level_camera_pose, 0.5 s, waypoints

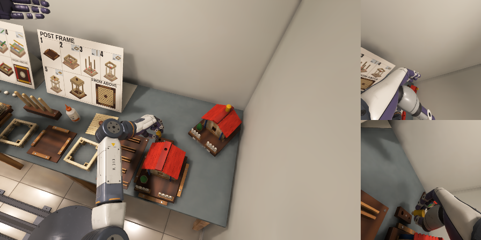R -75 690 390, 55 83 -8, 41 -18 89, 12, tips 15 32 124, 24 58 125, 6 60 125, -10 41 62, -21 40 55. L -366 224 475, 94 -1 -35, -33 -33 -88, 96, tips 15 12 123, 21 -106 124, 4 -106 125, -13 -107 122, -28 -104 102. Base. Camera 766, 2 83 55, 100 -3 0
R481672348555583492541482589012t500500500i500500500m500500500r500500500l500500500 L409556369594499465467467412096t500500500i500500500m500500500r500500500l500500500 B500500500

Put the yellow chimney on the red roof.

R487648332555583491541483589000t501504498i500498499m500499499l501500500
